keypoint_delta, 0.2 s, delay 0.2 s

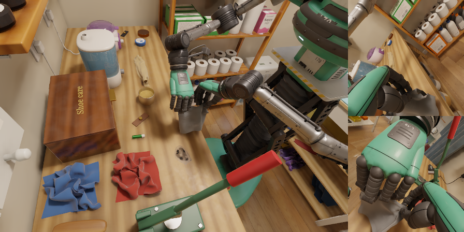R 77 476 428, -2 100 -5, 28 -5 -96, 0, tips 17 46 121, 20 59 126, 4 57 125, -12 51 122, -28 53 110. L 163 474 447, -22 97 -3, 27 3 -96, 0, tips 17 -45 122, 22 -57 126, 4 -57 125, -12 -52 122, -27 -53 109. Base. Camera 614, 7 78 63, 100 -10 0

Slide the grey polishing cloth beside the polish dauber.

R499500501501500499501500499t501518491i500483494m501493497r500500500l500500500 L500501501501500499501500499t502481491i497516494m500507497r499500499l500500500 B500500500
